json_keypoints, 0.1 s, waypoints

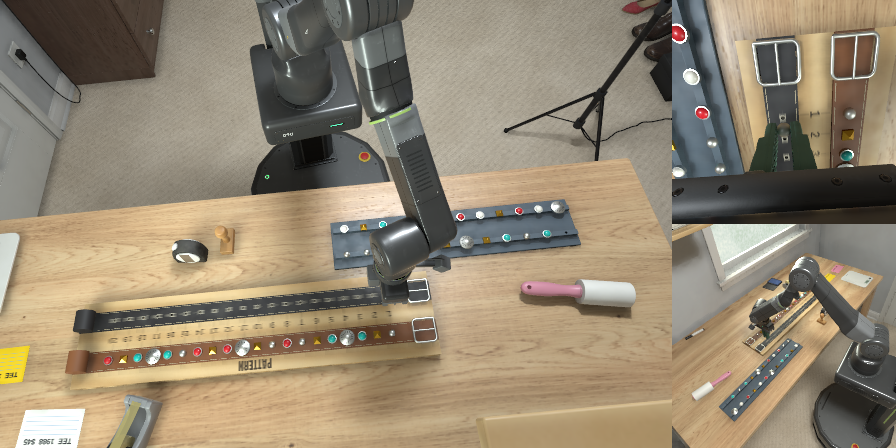R 630 71 73, 0 0 -100, 99 -12 0, 13. Base. Camera 870 -47 928, -43 5 -90, 21 98 -5
{"arm": {"points": [630.0, 71.2, 193.4, 613.5, 73.1, 73.4, 646.6, 69.2, 73.4]}, "base": [0.0, 0.0, 0.000]}

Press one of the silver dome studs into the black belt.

{"arm": {"points": [628.0, 69.5, 172.4, 618.4, 71.1, 52.4, 638.7, 68.6, 52.5]}, "base": [0.4, -0.7, 0.000]}
